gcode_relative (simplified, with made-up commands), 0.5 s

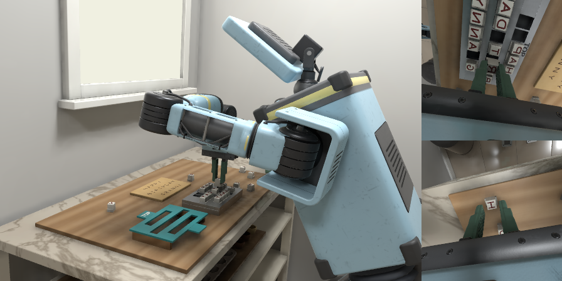R 315 -288 60, -9 1 -100, -9 100 2, 27. L 382 0 82, -1 0 -100, 100 8 -1, 17. Base. Camera -176 1075 471, 47 -85 -21, -87 -49 5

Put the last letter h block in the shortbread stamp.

T1 G91 G1 X-0.6 Y-0.1 Z-15.3 A0.0 B0.0 C-1.1 S27.0
T2 G91 G1 X-0.9 Y-0.8 Z-12.2 A0.0 B0.0 C0.0 S12.1
